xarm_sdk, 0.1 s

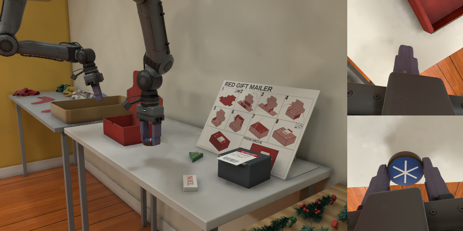R 268 -341 84, 0 0 -100, 13 -99 0, 53. L 296 177 163, 19 -19 -96, -70 -72 0, 0. Base. Camera -269 -1239 392, 57 80 -21, 82 -58 0
right.set_servo_cartesian([267.7, -341.0, 84.0, 179.9, 0.1, 7.4])
right.set_gripper_position(481)
left.set_servo_cartesian([296.1, 177.3, 162.6, 179.9, -15.8, -44.3])
left.set_gripper_position(0)
base.move(0.0, 0.0, 0.0)

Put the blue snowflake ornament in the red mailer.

right.set_servo_cartesian([271.8, -316.3, 104.0, 179.9, 0.1, 6.2])
right.set_gripper_position(395)
left.set_servo_cartesian([296.2, 177.3, 162.5, 179.9, -15.8, -44.3])
left.set_gripper_position(3)
base.move(0.0, -0.1, 0.0)
